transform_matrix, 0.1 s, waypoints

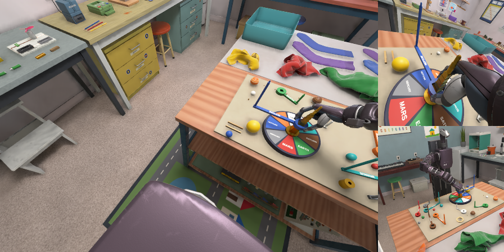R 579 -122 90, -22 24 -95, 72 69 1, 37, tips 12 14 104, 20 63 105, 5 63 105, -9 36 47, -18 35 43. Base. Camera 107 39 522, 43 32 -85, 59 -80 0
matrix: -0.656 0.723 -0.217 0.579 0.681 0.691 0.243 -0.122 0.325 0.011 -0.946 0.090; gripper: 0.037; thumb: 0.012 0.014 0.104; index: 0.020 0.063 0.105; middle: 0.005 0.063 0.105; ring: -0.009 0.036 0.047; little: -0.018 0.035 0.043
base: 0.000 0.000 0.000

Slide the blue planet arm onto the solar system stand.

matrix: -0.670 0.711 -0.214 0.578 0.672 0.703 0.232 -0.122 0.315 0.012 -0.949 0.066; gripper: 0.022; thumb: 0.016 0.048 0.092; index: 0.018 0.044 0.100; middle: 0.005 0.045 0.099; ring: -0.009 0.036 0.046; little: -0.018 0.034 0.044
